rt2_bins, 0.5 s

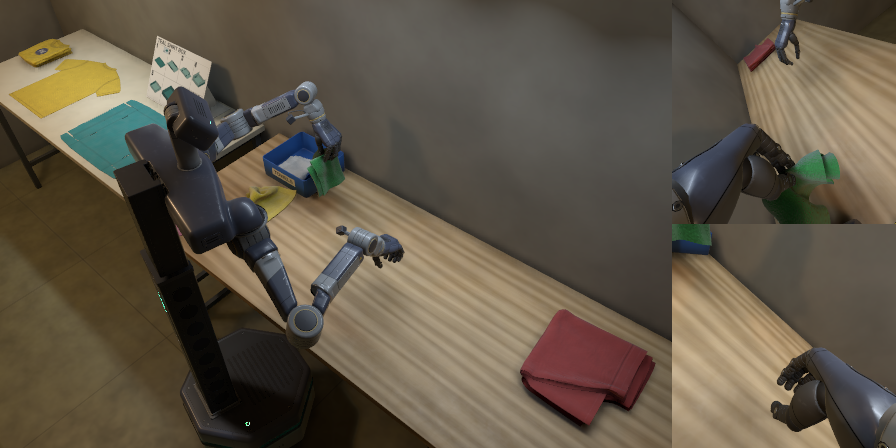R 466 -309 938, 5 2 -100, 94 34 5, 23, tips 15 28 124, 21 66 125, 4 66 126, -13 66 122, -27 68 110. L 528 126 1049, -4 13 -99, -26 96 14, 4, tips 14 -33 125, 22 -51 126, 4 -53 126, -13 -49 123, -28 -49 109. Base. Camera -253 -1320 2305, 35 63 -69, 84 -53 -6

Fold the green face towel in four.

0 128 128 128 128 128 128 193 128 128 128 128 128 128 128 128 128 128 128 128 128 128 128 135 174 131 135 129 128 254 128 128 128 128 128 128 128 128 128 128 128 128 128 128 128 128 128 128
